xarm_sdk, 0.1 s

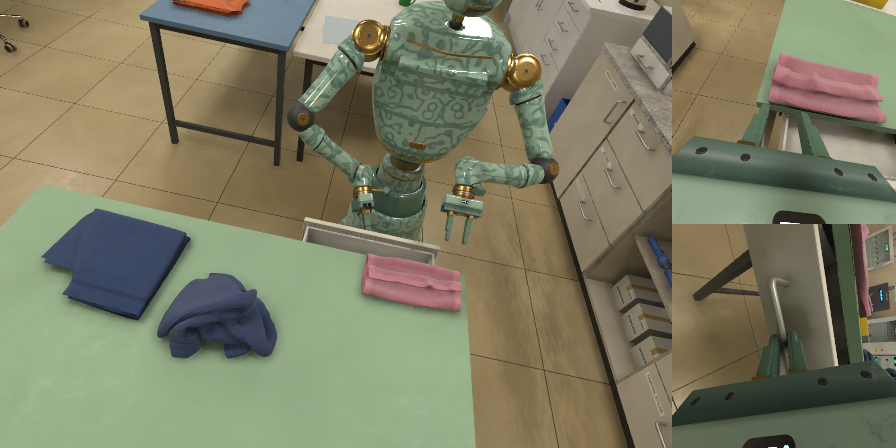R 420 -108 718, 83 31 -46, 48 0 88, 12. L 523 133 883, 81 0 -58, -1 -100 -2, 40. Base. Camera 1368 -222 1756, -68 0 -74, -15 98 14
right.set_servo_cartesian([420.5, -108.4, 718.2, 117.5, -8.5, 106.2])
right.set_gripper_position(91)
left.set_servo_cartesian([523.1, 133.4, 883.2, -178.5, -54.4, -1.8])
left.set_gripper_position(311)
base.move(0.0, 0.0, 0.0)

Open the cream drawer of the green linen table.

right.set_servo_cartesian([389.0, -106.7, 715.9, 118.1, -8.7, 107.0])
right.set_gripper_position(2)
left.set_servo_cartesian([522.3, 133.4, 883.9, -178.5, -54.5, -1.8])
base.move(0.2, 0.0, 0.0)
